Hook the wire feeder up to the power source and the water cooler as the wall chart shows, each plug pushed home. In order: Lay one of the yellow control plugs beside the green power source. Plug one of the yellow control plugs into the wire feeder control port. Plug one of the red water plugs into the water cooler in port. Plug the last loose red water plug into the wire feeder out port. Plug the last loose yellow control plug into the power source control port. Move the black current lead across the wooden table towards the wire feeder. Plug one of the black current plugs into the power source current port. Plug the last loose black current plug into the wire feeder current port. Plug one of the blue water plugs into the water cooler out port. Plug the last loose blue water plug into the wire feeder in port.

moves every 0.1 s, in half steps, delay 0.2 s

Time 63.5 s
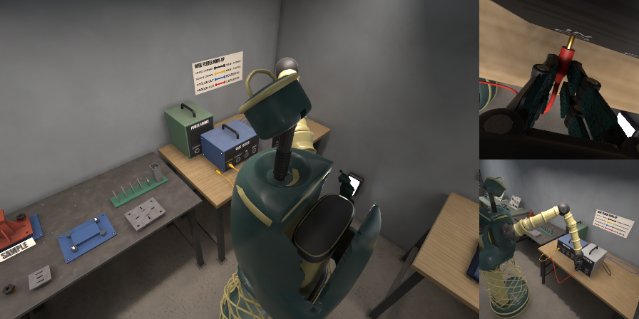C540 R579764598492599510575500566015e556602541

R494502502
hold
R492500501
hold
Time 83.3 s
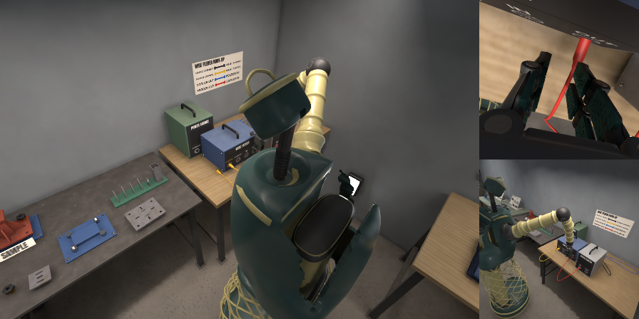C540 R532757578491599509571500570032e593600536

R479510471494492502500e543542508
R479508471496492499500e545548508
R478504474496492501500e549550506
R479502476496492501500e553556505
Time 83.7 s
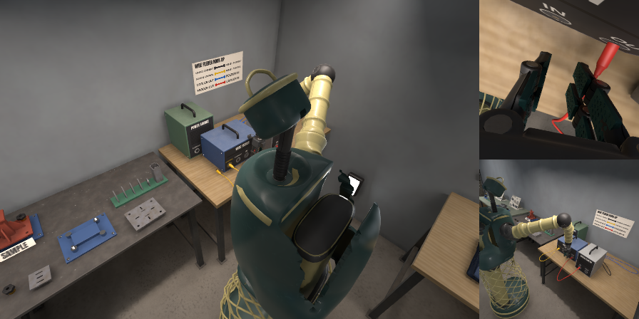C540 R528760572490599505566503575032e602608538

R480498477498490501500e552556503
R480496479501492502500e551556499
R481492483503492503500e554562496
R483490489503492503500e558568495
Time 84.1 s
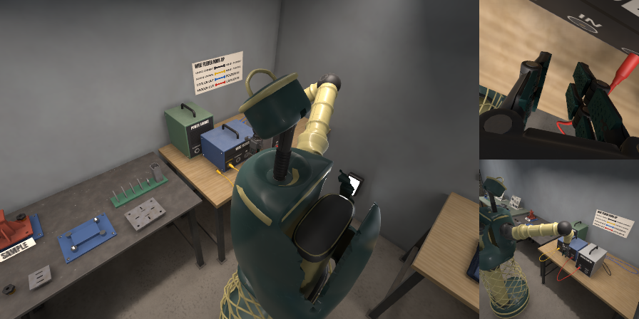C540 R524760567489599502561505579032e613619539

R485486493504494501500e553568494
R489484498506496500500e550568491
R492482501507498502500e549568487
R495478504510500503500e550568485
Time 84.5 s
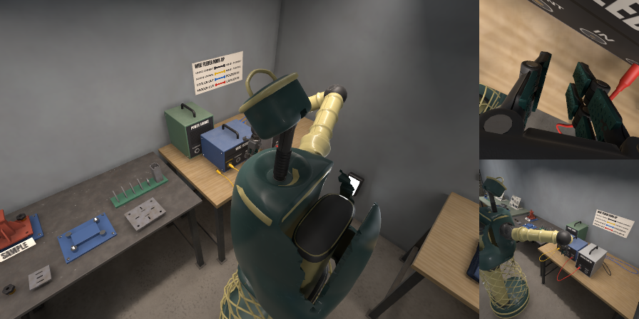C540 R520758565488599505557503582032e624633538

R501476508511500502500e547568482
R505476513511502501500e542570481
R507474514511504501500e542570479
R512472517511506501500e537564479
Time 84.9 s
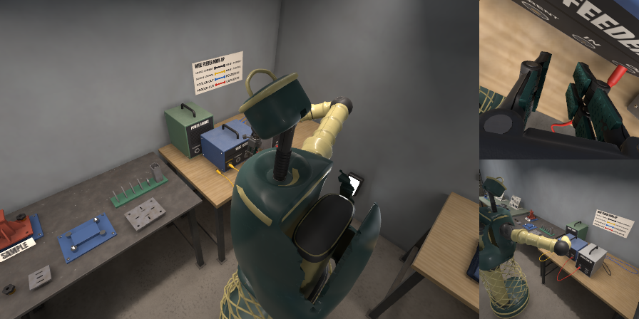C540 R520753567487598512557498582032e635648535

R517472518513506500500
R519472519513508500500
R522472520511510501500
R525474519511510501500
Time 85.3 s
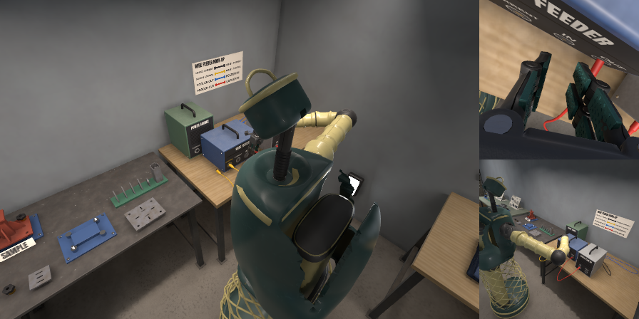C540 R523747570487597520560492580032e644664529

R527474518510510499500
R529476516510510499500
R528478514510510499500e517536477
R527482512508510499500
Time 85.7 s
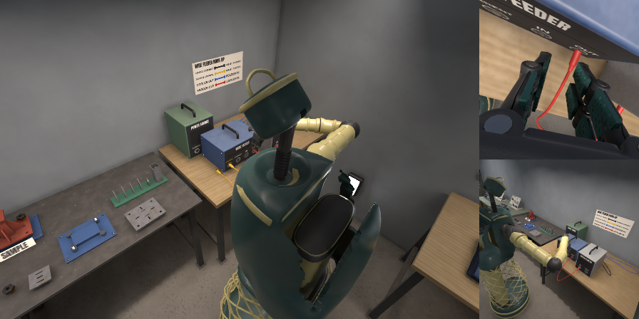C540 R530740576489595529566485573032e650677523

R525484511508510497500
R522486509506510498500
R520486510506508498500
R519490506504506499500
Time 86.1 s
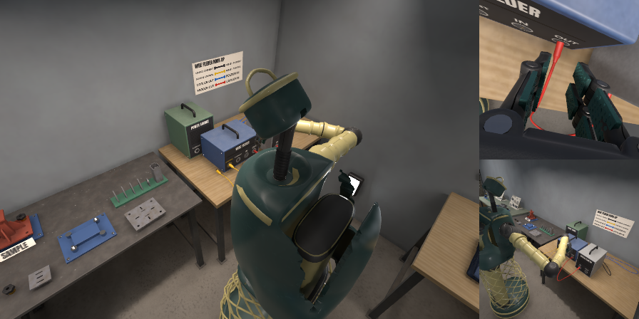C540 R536737578492593536572481567032e654685518

R513492502504504499500
R507494502
R502498499500502500500
R499500498500502500500
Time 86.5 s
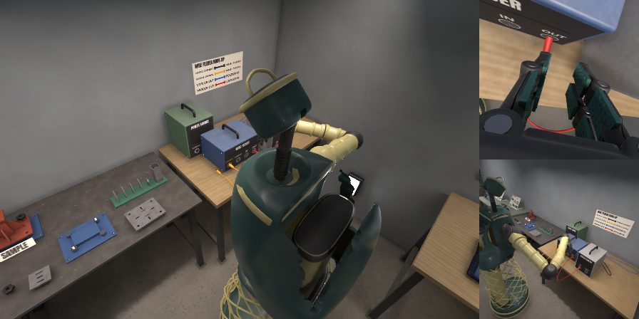C540 R540734580493592539574479563032e656689515

hold
R499498498
hold
hold
hold
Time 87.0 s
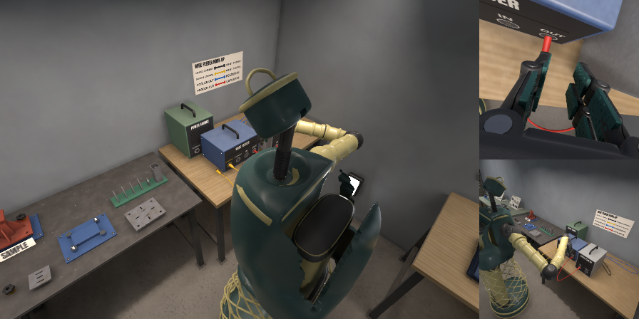C540 R540734580494592539575479563032e656689515

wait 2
R499464498502500499500e500508500
R499428496502498499500
R487398492
R469384490500498500511
R438398479499496503500
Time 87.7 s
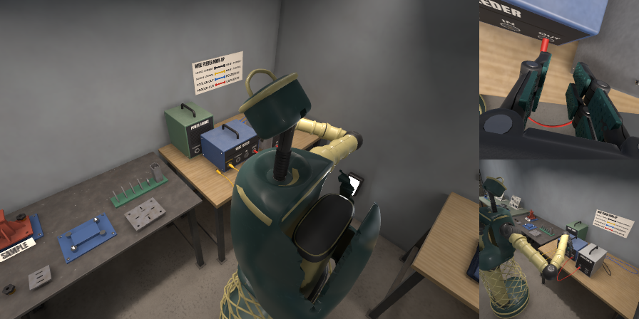C540 R540724579494592539574478563032e656690515

R408420466499494504522
R391450459498494505500
R386474457496494508521
R386488457497494510500
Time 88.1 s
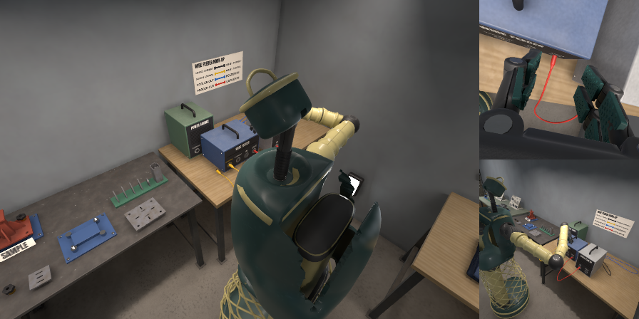C540 R527706575491592539573480565055e648671526

R386496457496494508520
R386498459496494506500
R389502460
R399506465497500497500e380420531
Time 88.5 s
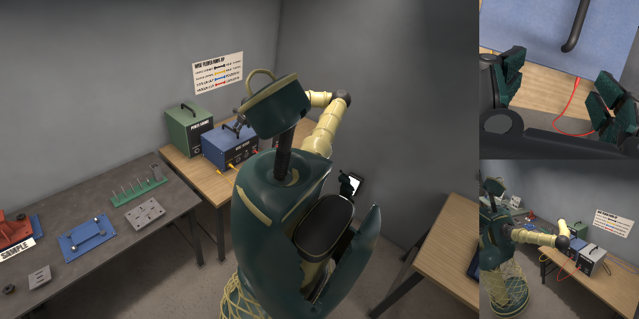C540 R502702566485592537571484568087e631640536

R417512469495504485500e373436529
R431520473493506475500e362438522
R439522477495508472500e354440512
R459550485497510467500e358460511
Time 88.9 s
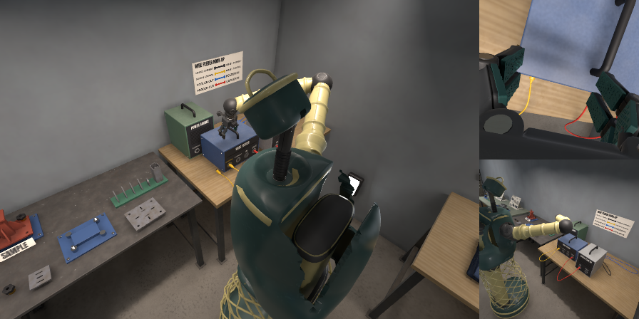C540 R479704558492594534571481568090e603620543

R487586494497512461500e363490513
R503590501498510471500e400510511
R503566503500504487500e450518509
R504534501
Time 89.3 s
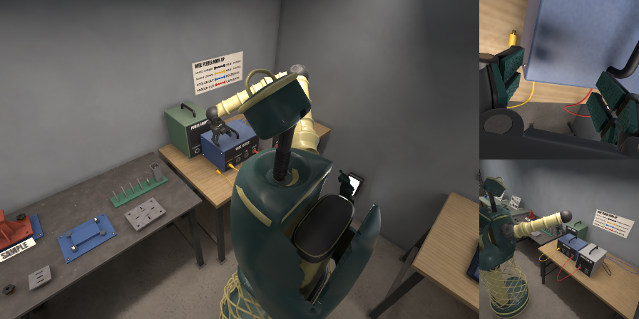C540 R472719555520593530569465563090e572612546

hold
hold
hold
R503520503
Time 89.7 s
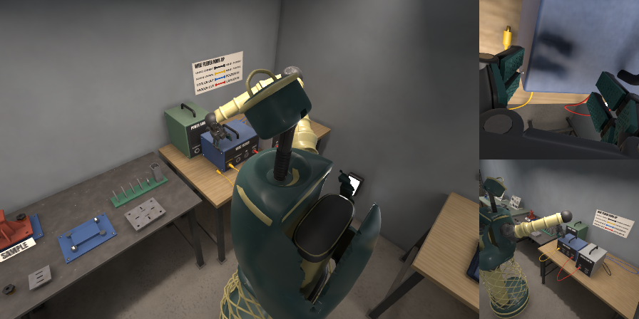C540 R473725556523593530569463562090e565614547

R508536506
R508530506
R507516508
R509508507
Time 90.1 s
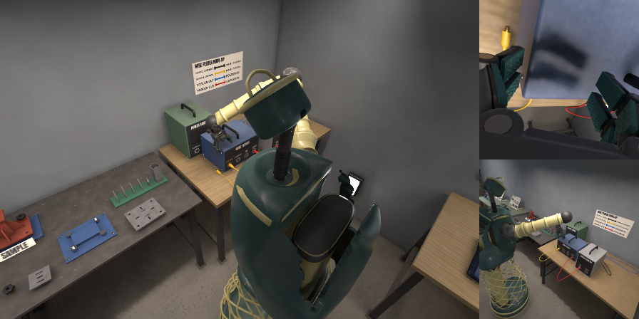C540 R473730557523593530569463563090e564616548

R511502507e514508504
R513500508e516508503
R517496511
R519494512
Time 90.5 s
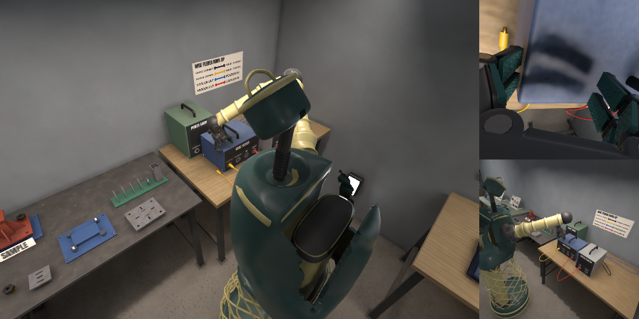C540 R474731558522593530569464562092e566617549

R522492514
R525490517
R525492519
R525494519502496495504
